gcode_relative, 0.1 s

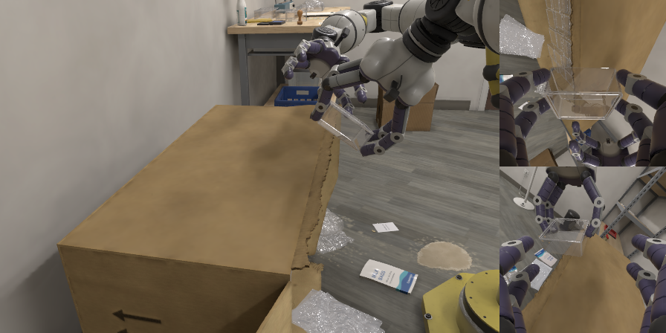R 588 -285 865, 39 90 -20, 79 -22 58, 176, tips 29 -101 235, 29 101 235, -29 101 235, -29 -101 235. L 619 -103 815, 31 -54 -78, 72 -40 57, 116, tips 29 72 235, 29 -70 234, -29 -71 234, -29 71 235. Camera 1073 710 1130, -23 -88 -42, -96 27 -4

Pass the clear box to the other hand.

T1 G91 G1 X-4.5 Y4.8 Z-0.1 A1.3 B0.7 C-1.2 S176.3
T2 G91 G1 X4.9 Y-10.0 Z5.8 A-0.6 B1.8 C1.2 S101.4
